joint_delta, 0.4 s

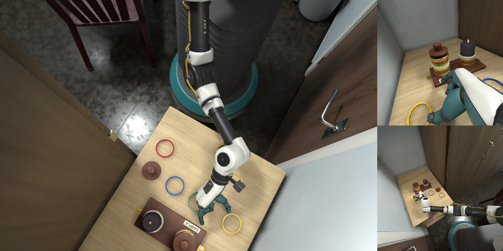R joints 33 22 62 -28 -59 120, 616 -546 54, 70 -15 -70, -22 -98 0, 56, tips 15 -1 124, 15 95 125, 6 43 74, -10 40 66, -22 39 59. Torso joints 327. Base. Camera 516 -596 1080, -19 15 -97, 59 81 1

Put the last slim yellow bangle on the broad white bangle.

R568452368434589519501t500499500i500501500m500500499r500500500l500500500 B500500500
